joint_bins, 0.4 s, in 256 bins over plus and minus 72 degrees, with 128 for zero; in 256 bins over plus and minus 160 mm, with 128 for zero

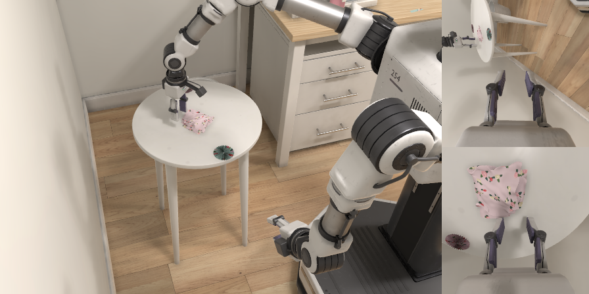R joints 115 31 74 -20 -39 32, 592 -499 666, 0 0 -100, 70 72 0, 44. L joints 123 3 117 88 -50 -78, 484 91 736, 7 -78 -62, -14 61 -78, 40. Torso joints 490. Camera 813 688 1662, -21 -69 -70, -96 29 0

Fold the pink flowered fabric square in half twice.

130 128 132 120 131 152 144 128 128 128 128 128 128 106 128
